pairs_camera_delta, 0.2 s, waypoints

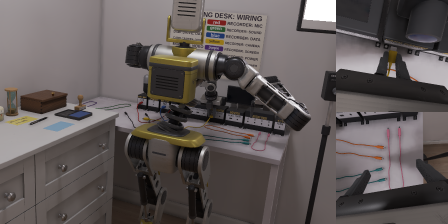R 470 23 1808, 3 73 68, 97 13 -19, 110. L 249 16 2105, 10 78 61, 92 16 -36, 18. Base. Camera 1346, 8 -96 -26

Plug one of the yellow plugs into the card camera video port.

R: position x=+0 y=+0 z=+0 | L: position x=+1 y=-1 z=+4 grip=-18 | base forward=+0 left=+0 turn_left=+0.0
